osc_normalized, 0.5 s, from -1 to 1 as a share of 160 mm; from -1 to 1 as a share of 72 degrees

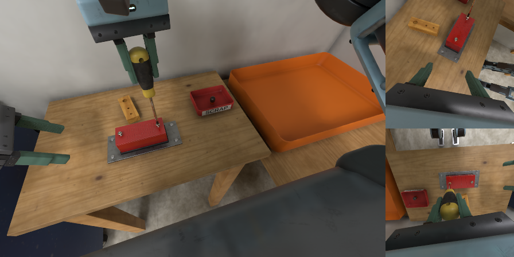R 476 -9 221, -3 1 -100, -17 98 2, 31. L 450 205 108, 15 -55 -82, -96 -26 0, 80. Base. Camera 198 -22 400, 56 -17 -81, -30 -96 0

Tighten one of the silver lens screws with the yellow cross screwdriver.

[0.003, -0.004, -0.016, -0.003, 0.002, -0.765, 1.00, 0.000, 0.000, 0.000, 0.000, 0.000, 0.000, -0.45, 0.000, 0.000, 0.000]
